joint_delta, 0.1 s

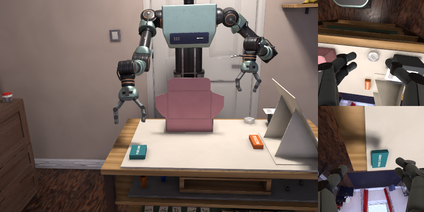R joints 42 6 59 10 -76 -95, 720 -273 128, 44 7 -90, -5 100 5, 101, tips 0 -59 146, 12 58 146, -12 58 146. L joints -12 47 136 47 -97 -56, 367 299 164, 21 -8 -97, 1 100 -9, 59, tips 0 39 145, 12 -38 146, -12 -38 146. Torso joints 772. Base. Camera 1918 -35 592, -94 -8 -32, -8 100 -3

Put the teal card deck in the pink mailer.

R508497484496506499501t500500500i500500500m500500500 L505495491500498493501t500500500i500500500m500500500 B530521496
